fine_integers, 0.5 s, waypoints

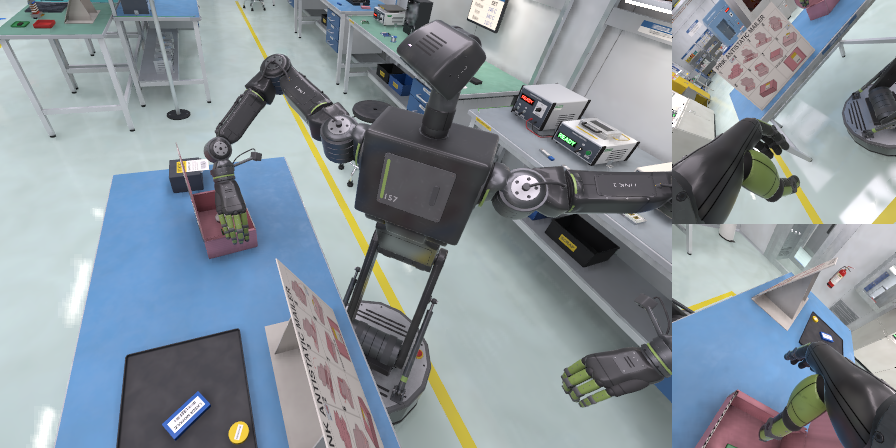R 204 -446 132, 0 0 -100, 64 77 0, 96, tips 16 -12 123, 21 105 124, 4 106 126, -13 106 122, -28 102 103. L 261 464 160, 2 0 -100, -48 88 -1, 40, tips 15 -19 125, 21 -74 125, 4 -75 125, -12 -75 121, -28 -77 109. Base. Camera 787 94 855, -68 -28 -67, -44 90 8
20366,-44572,13183,-10716,-29490,-15,9600,1550,-1188,12283,2123,10537,12435,419,10628,12558,-1305,10613,12174,-2760,10243,10328,26069,46435,16013,-7726,30298,-70,4047,1514,-1904,12458,2111,-7429,12514,421,-7473,12527,-1242,-7508,12149,-2755,-7692,10906,0,0,0

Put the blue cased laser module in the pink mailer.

33223,-37471,12942,-12834,-28629,-48,9600,1554,-1270,12309,2117,10539,12451,396,10635,12566,-1294,10554,12148,-2801,10441,10197,26146,46442,15996,-7729,30308,-82,4018,1541,-1926,12486,2133,-7350,12558,423,-7477,12523,-1243,-7492,12146,-2711,-7728,10910,-2,7,0
